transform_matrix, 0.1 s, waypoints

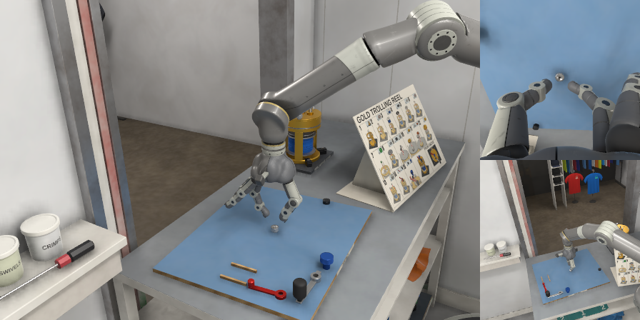R 644 386 876, 0 0 -100, 100 9 0, 29, tips 0 -27 176, 30 122 159, 0 25 178, -30 124 157. Base. Camera 98 1320 1522, 52 -75 -41, -83 -56 -4
matrix: -0.092 0.996 0.000 0.644 0.996 0.092 0.000 0.386 0.000 0.000 -1.000 0.876; gripper: 0.029; thumb: 0.000 -0.027 0.176; index: 0.030 0.122 0.159; middle: 0.000 0.025 0.178; ring: -0.030 0.124 0.157
base: 0.000 0.000 0.000

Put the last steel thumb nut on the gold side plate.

matrix: -0.087 0.996 0.002 0.644 0.996 0.087 0.000 0.387 0.000 0.002 -1.000 0.843; gripper: 0.031; thumb: 0.000 -0.028 0.176; index: 0.030 0.125 0.157; middle: 0.000 0.026 0.178; ring: -0.030 0.123 0.159
base: 0.000 0.000 0.001
